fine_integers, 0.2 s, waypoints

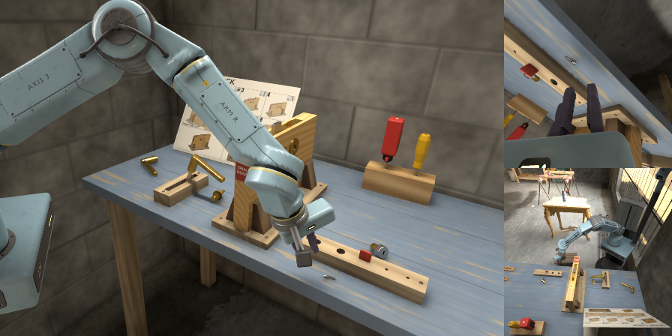R 664 -239 65, 39 -1 -92, -92 6 -39, 19. Base. Camera 353 -684 486, 36 83 -42, 92 -38 5
66367,-23906,6508,-19342,20646,-4003,1922,0,0,0

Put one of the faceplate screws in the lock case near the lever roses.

66069,-23872,6572,-20645,19280,-5318,1922,7,1,0
